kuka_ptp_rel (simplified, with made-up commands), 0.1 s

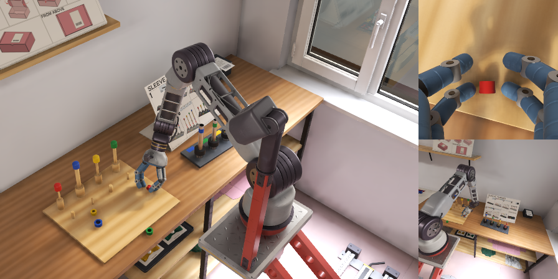R joints 10 60 103 47 44 -67, 739 46 35, -16 55 -82, 96 27 -1, 31, tips 18 -23 146, 18 23 146, -18 23 146, -18 -23 146. Torso joints 474. Base. Camera -217 962 1425, 45 -61 -65, -77 -64 6

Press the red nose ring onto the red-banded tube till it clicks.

PTP_REL {A1 1.35, A2 1.77, A3 -2.18, A4 0.36, A5 4.44, A6 -1.03}
GRIP(30.4)
